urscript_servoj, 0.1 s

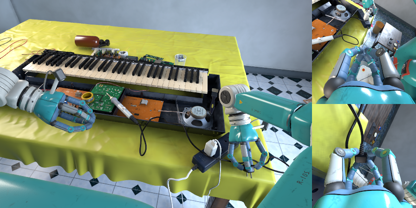R joints 95 67 -98 87 -69 115 51, 401 -416 37, -66 -31 -68, -75 36 55, 30, tips 0 -24 122, 19 0 120, 0 19 120, -22 0 121. L joints 58 46 -23 137 -97 68 -15, 361 38 178, 15 -85 -50, -34 -52 79, 8, tips 0 11 123, 10 0 123, 0 -10 123, -10 0 123. Torso joints 250. Camera 36 -194 559, 74 13 -66, 18 -98 2
servoj([1.6527, 1.1742, -1.7097, 1.5117, -1.2118, 2.0148, 0.8879]) # right
rq_move(194) # right
set_thumb([0.000, -0.024, 0.122]) # right
set_index([0.019, 0.000, 0.120]) # right
set_middle([0.000, 0.019, 0.120]) # right
set_ring([-0.022, 0.000, 0.121]) # right
servoj([1.0175, 0.8010, -0.4055, 2.3934, -1.6873, 1.1842, -0.2627]) # left
rq_move(240) # left
set_thumb([0.000, 0.011, 0.123]) # left
set_index([0.010, 0.000, 0.123]) # left
set_middle([0.000, -0.010, 0.123]) # left
set_ring([-0.010, 0.000, 0.123]) # left
set_torso([0.250])

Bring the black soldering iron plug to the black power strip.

servoj([1.6519, 1.1744, -1.7078, 1.5129, -1.2131, 2.0152, 0.8898]) # right
rq_move(179) # right
set_thumb([0.000, -0.026, 0.123]) # right
set_index([0.025, 0.000, 0.123]) # right
set_middle([0.000, 0.025, 0.123]) # right
set_ring([-0.026, 0.000, 0.123]) # right
set_middle([0.000, -0.011, 0.123]) # left
